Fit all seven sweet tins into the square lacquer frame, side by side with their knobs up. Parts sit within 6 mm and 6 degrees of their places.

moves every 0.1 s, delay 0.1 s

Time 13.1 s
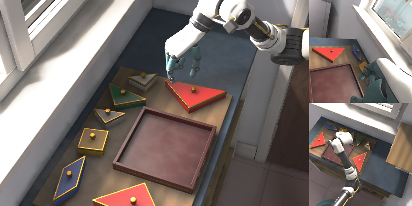C547 R520711469506599484408499462025t515519624i515575626m506543575r490540566l478539560e601712505

R510535533488500495500
R509536533488500495500
R509536534488500495500
R509536534488501495500
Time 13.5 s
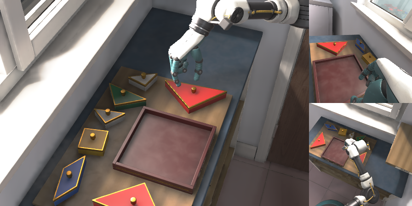C547 R525727482513594468408500461025t515519624i515575626m506543575r490540566l478539560e617698528

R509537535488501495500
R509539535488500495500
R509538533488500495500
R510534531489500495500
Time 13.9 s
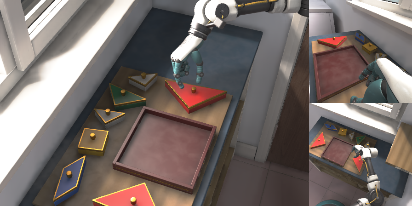C547 R528743496519586452407499462025t515519624i515575626m506543575r490540566l478539560e621694532

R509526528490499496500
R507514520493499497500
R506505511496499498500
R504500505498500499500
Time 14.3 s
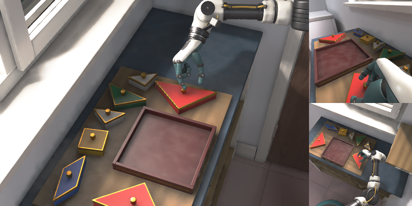C547 R531755508524576440408499462025t515519624i515575626m506543575r490540566l478539560e617703526

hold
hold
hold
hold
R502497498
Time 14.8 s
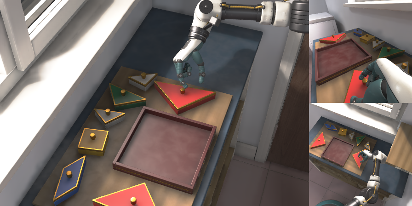C547 R532755509525575438408499462025t515519624i515575626m506543575r490540566l478539560e616703525

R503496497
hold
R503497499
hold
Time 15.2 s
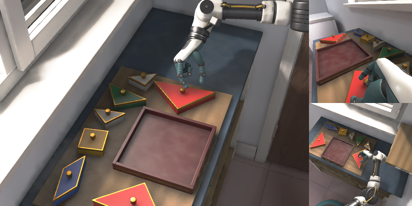C547 R532755509525575438408499462025t515519624i515575626m506543575r490540566l478539560e617703526

R502497499
hold
R501497499500501500500
R499498499499503499500
R495498499498506499500
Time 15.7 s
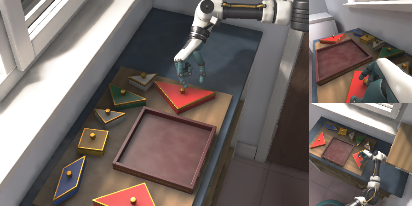C547 R532754509524575438407499463025t515519624i515575626m506543575r490540566l478539560e617702527

R491499498496509499500
R490499498496511499500
R489499498495513498500
R490498499496511498500
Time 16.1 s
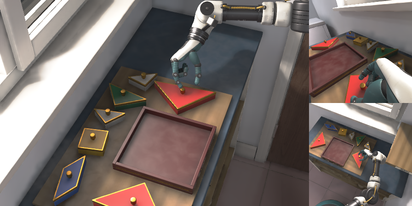C547 R527755508517571431403500475025t515519624i515575626m506543575r490540566l478539560e617703526

R493499498497508499500
R496498498498505500500
R500498499499503500500
hold
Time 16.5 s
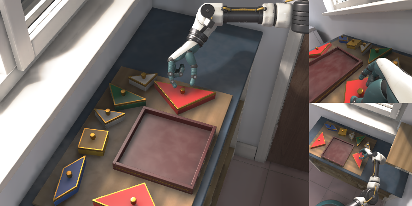C547 R524755508511567427401500486025t515519624i515575626m506543575r490540566l478539560e618704526

R502498499
hold
R501500499t500504501i500495500
R501504499
R502507498t500505500i500495500
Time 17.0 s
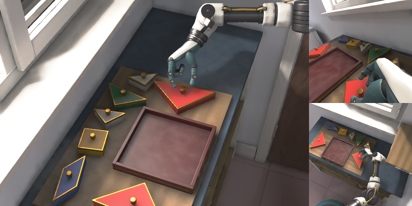C547 R524755508510567427401500486025t515519624i515574626m506543575r490540566l478539560e618704526

R502509498t500505500i500494500
R502508499t500505500
R501506499t500504500i500494500
R501502499t500505500i500494500
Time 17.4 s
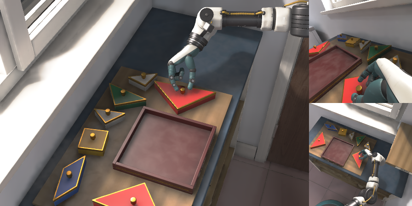C547 R524759508510567427401500486015t516525625i516567626m506543575r490540566l478539560e617707524

Rt499505500i500494500
Rt499505500i500494500
Rt499505500i500494500
Rt500505500i500497500
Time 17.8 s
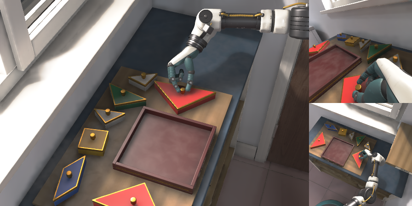C547 R524760508510567427401500486006t515531625i516561626m506543575r490540566l478539560e616707523

Rt501503499i501496499
Rt501509497i502490496m500500498r500500498l501500499
Rt501505498i501494498m500500499r500500499l500500499
R502497499t500500501i499500500m500500501r500500501l499500500
Rt500498501i499503501m500500501r500500501l500500501
Rt500496500i499505500
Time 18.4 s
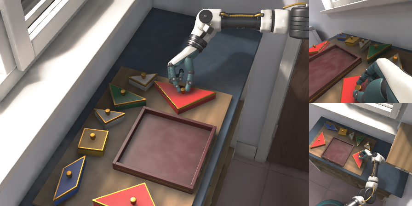C547 R524760508510567427401500486004t515532625i516559626m506544574r490540566l478539559e616707523

R502496499t500491499i499511499
R502494499t500486499i500516499
R502491499t500490500i500513500
R502487499i500507500
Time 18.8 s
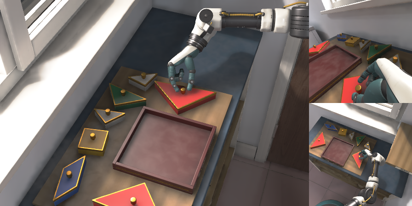C547 R524760508510567427401500486018t515523625i515569626m506544575r490540566l479539560e617707524

R502485499t500499500i500501500
R502487499
R501492499
hold
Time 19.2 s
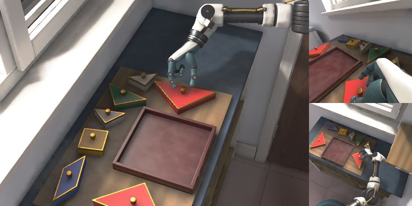C547 R524755508510567427401500486026t515518625i515576626m506544575r490540566l479539560e618704526

hold
hold
R502497498501498501500
R501498498502495501500
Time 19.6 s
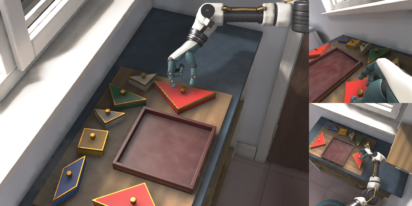C547 R524755508511567427401500486026t515518625i515576626m506544575r490540566l479539560e618704526

R500499498505492502500
R500499497506489502500
R501498497506490502500
R501498497504493501500
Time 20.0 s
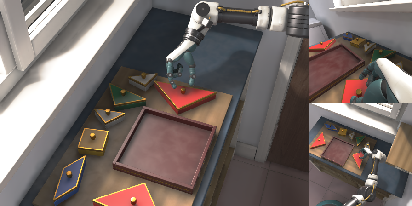C547 R523755508518572433404499474026t515518625i515576626m506544575r490540566l479539560e613705522

hold
hold
hold
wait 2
R503502499t500506500i500494500
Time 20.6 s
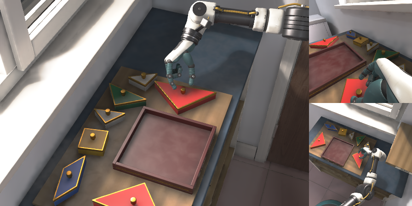C547 R523755508520574436405499470026t515518625i515576626m506544575r490540566l479539560e610706519

R503507499501499500500
R502509499t500506500i500494500
R502509498t500505500i500494500
R502506499t500505500i500494500
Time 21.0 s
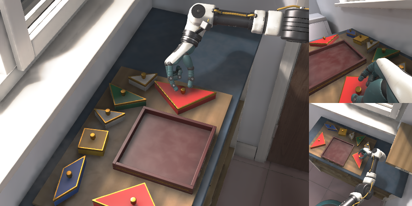C547 R523758508521574436405500469018t515524625i515570626m506544575r490540566l479539560e609707517

R503503499t500505500i500494500
Rt500505500i500494500
R503499499t500505500i500494500
Rt500505500i500493500
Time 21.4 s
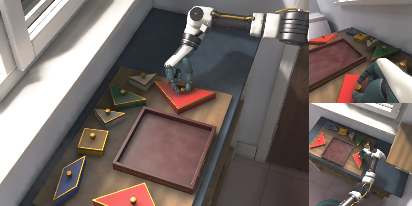C547 R524761508521575437405500469009t515530625i516563626m506544575r490540566l479539560e608707516

Rt500505500i501493500
Rt500504499i501496499
Rt501509497i502490496m500500498r500500498l500500498
Rt501515494i502485493m500500497r500500497
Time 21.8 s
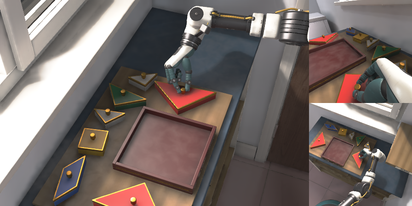C547 R523761508521575437405500469004t515532625i516559627m506544575r490540566l479539560e607707516

Rt501516494i502483493m500500497l501500497
R503497498t502517494m500500497r500500497
Rt502517495i503484494m500500497r500500497l501501498
Rm500500497r500500497l501500498
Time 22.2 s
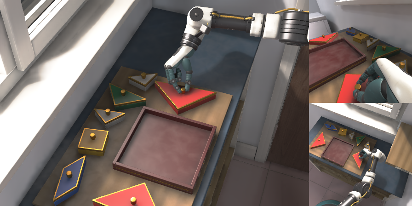C547 R524761508521575437405500469003t515533624i516558625m506544571r490540563l479539557e608707516

Rm500500497r500500497l500500498
hold
Rm500500497r500501497l500500498
R503494499
R503490499m500500497r500501498l500501498
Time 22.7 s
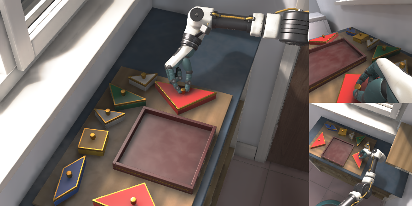C547 R524761508521575437405500469003t515534624i516558626m506544567r490540559l479540553e608707516

R503483496
R504475489m500500497r499501498
R505470480500501500500
R507472469500503500500m500501498r500501499l500501499
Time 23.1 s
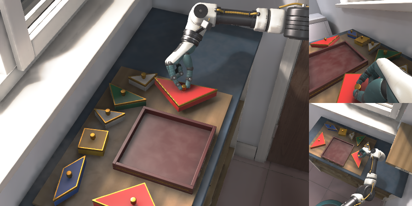C547 R524754505521575437405500469003t515533624i516558626m506544564r490541557l478541552e612706521

R508475462500505500500
R509480457500509500500r500502499
R509485455500513500500
R509491459500514500500
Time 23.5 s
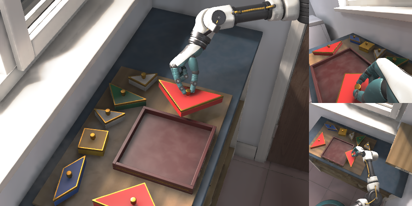C547 R526746490514575436402501479003t515533624i516558626m506545562r490543556l478542551e621698531

R507495469499512501500
R505497475499510501500
R505498475499510500500
R505497475499510500500
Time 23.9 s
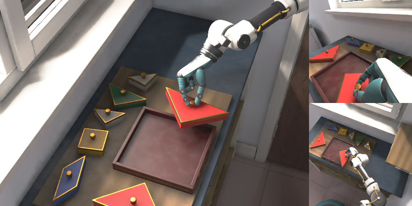C547 R528745477503575434400500495003t515533624i516558626m506545562r490543556l478542551e625687536

R505497476500510500500
R505497478500511500500
R505497475500513501500
R505498470500516501500t503517494
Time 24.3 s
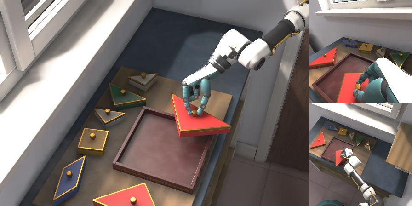C547 R530745467494575434401501510003t515533624i516558626m506545562r490543556l478542551e629700534

R505497468500518501500
R504497470500519500500
R504498473501519500500
R503498475501518500500
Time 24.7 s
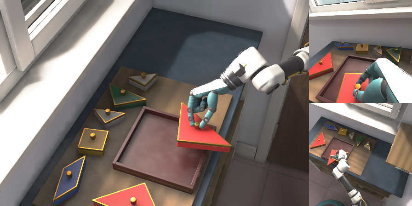C547 R531744455477575438406500535003t515534624i516558626m506545562r490543556l478542551e634730516

R503499478500518500500
R502498481500519501500
R502499484501519500500
R502498486501519500500t504516494
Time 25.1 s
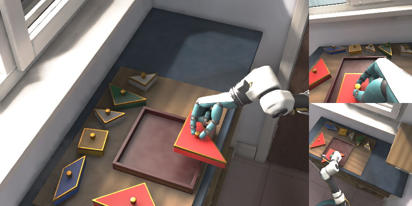C547 R531744447461575446420500559003t515534624i516558626m506545562r490543556l478542551e637748484

R500499489501518500500
R500499492501518500500
R499498496501518500500
R498498498500519500500
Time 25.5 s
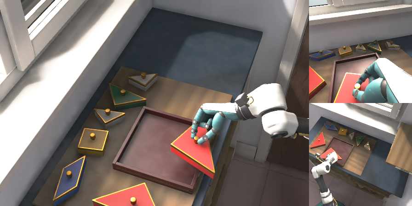C547 R530744443449575459438500578003t517534624i516558626m506545562r490543556l478542551e638751459

R498499501500519500500
R497502503500518500500
R497506506501518500500
R496511508501517500500
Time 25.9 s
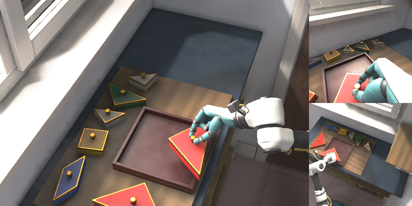C547 R528746445440576474461500592003t517534624i516558626m506545562r490543556l478542551e636749448

R497511508500514500500t501516495
R498507506500509501500
R500502503500505501500
R501499501500502500500
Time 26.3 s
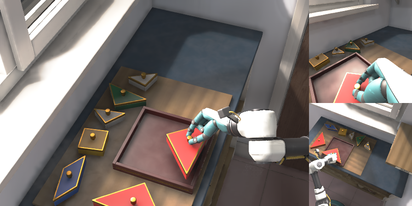C547 R526750448436575486478500598003t517533624i516558626m506545562r490543556l478542551e634748446

hold
hold
hold
hold
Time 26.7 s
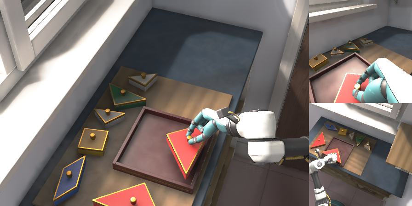C547 R526750448436576486479500598003t516533624i516558626m506545562r490543556l478542551e634748446

R501498500
R500498500
hold
R501498500
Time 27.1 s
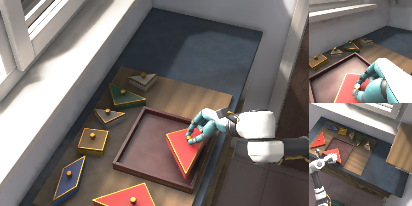C547 R526751448436576486479500598003t516533624i516558626m506545562r490543556l478542551e634748446

hold
hold
hold
R502499500501497501500
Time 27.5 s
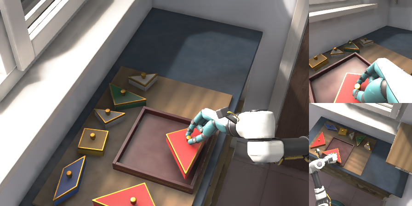C547 R526751449436576486479500598003t516533624i516558626m506545562r490543556l478542551e634748446

R502501501501495501500
R503502501501494501500
R503502501501495501500
R502502500
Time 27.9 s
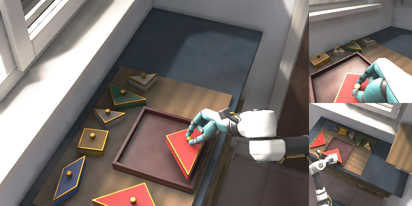C547 R527752449436575483472498596003t516533624i516558626m506545562r490543556l478542551e636749449

R501503500500499500500
R501503499
R502503499
R502503499
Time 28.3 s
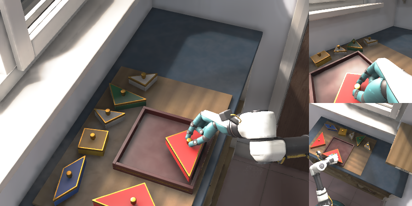C547 R527754449437575482471498596003t516533624i516558626m506545562r490543556l478542551e637750450

R502503500
R502502499
R503502499
R504503498
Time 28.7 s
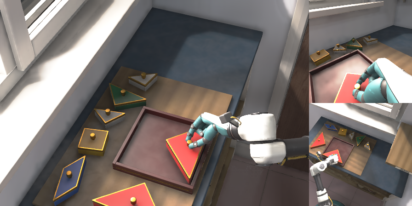C547 R527756449437575482471498596003t516533624i516558626m506545562r490543556l478542551e638750450

R504503499t500516495
R503503499
R501502500
R501501499
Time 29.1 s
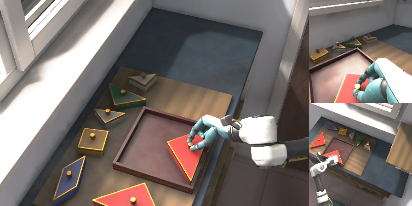C547 R528759448437575482471498596003t516533624i516558626m506545562r490543556l478542551e639750450

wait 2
Rt501515495
Rt500507498i501492498
R501498500t500499500i500501500
Rt500498500i500502500
R500498499t500496500i500504500
R497495495500498501500t499489500i499512500m500499503r500498502l500499502
R491491489500496501500t499485500i499516500m500499504r500499504l501497503
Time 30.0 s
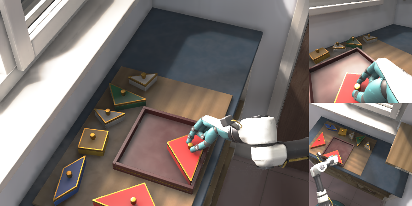C547 R528759448437575482471498596007t516531624i516561626m506545562r490543556l478542551e639750450

R482484480500492501500t499490500i499512500m500499508r500498507l501498505
R473479471499489502500i500505500m500499507l500499503
R468482466498488503500m500500506r500499503l500500502
R466487464498487503500m500500504r500500502l500500502
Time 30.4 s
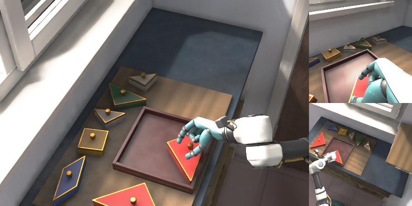C547 R520753441438574475461498592026t515518625i515576626m506544570r490541562l478539556e633748446

R466492463498486502500r500500502
R465496462498486502500r500500502
R465500462498486503500m500500501r500500502l501500502
R465503462497486503500
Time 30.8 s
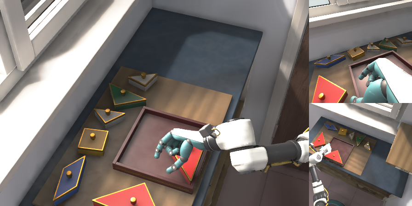C547 R505750425441571462444499583026t515518624i515575626m506544574r490541564l478539557e622742441

R467508464497486502500r500499501
R470511468498487502500l500500501
R478510476498491502500
R487506486499495501500
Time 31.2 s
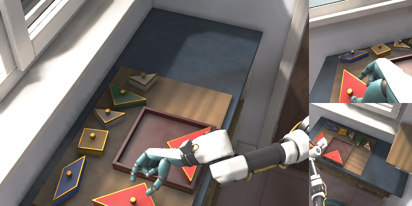C547 R491754410448568448429499570026t515518625i516575626m506543574r490540566l479539559e611733437

R495502493499497500500
hold
hold
hold
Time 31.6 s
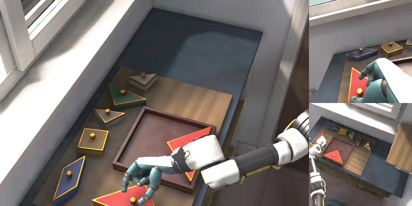C547 R487756406451567445425500567026t515518625i516575626m506543574r490540566l479539560e607729436

R501503500t500505500i499493500
R501507500
R502509500t500505500i500493500
R502509500500501501500t500505500i500492500
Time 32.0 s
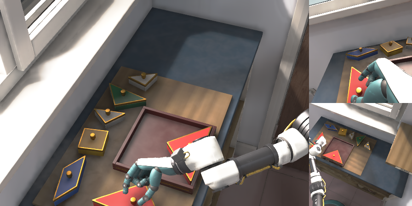C547 R487758406451567445425500567020t515521625i515571626m506543574r490540566l479539560e607729436

R502507500t500504500i501492500
R501504499t500505500i501492500
Rt500505500i501492500
Rt500505500i501493500
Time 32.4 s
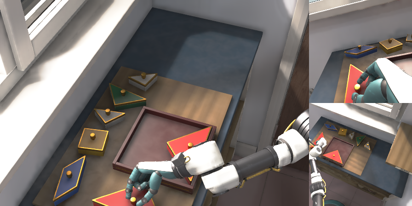C547 R487761406450567445426500567011t515526625i516562626m506543574r490540566l479539560e607730436

Rt500505500i501492499
Rt500503500i500498499
Rt500507498i501491497m500500499l500500499
Rt501513496i502486495m500500497r500500497l501500497
Rt501517494i503481493
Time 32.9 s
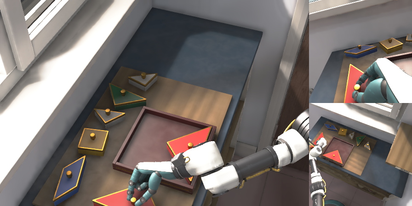C547 R487762406450567445426500567005t515530625i516557626m506544574r490540566l479539559e607730437

Rt502516495m500500497r500500497
R501497500t502517495m500500497r500500497l501500497
R502492500i503482493m500500497
R502486501m500500497r500500497
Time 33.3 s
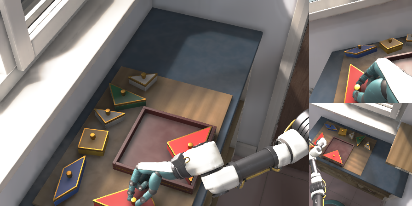C547 R487762406450567445426500567004t515531624i516556626m506544570r490540562l479539556e607730436

R504477505m500500497r500500497l500500498
R507469513500499500500
R512466526m500500497r500501498l500501498
R517468536500498500500
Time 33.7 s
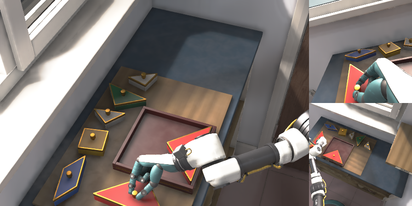C547 R488754408450567445426500567004t515531625i516555626m506544567r491539559l479539553e609731438

R521477543
R522486546500498500500m500501498r499501499l500501499
R522500545500498500500
R520508541500498500500
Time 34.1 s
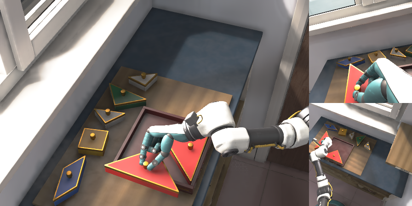C547 R496745425451567444424500565004t515531625i516555626m507544564r490540558l479540552e614739450

R515509530r500501499l500501499
R509504519
R505501508
Rr500502499
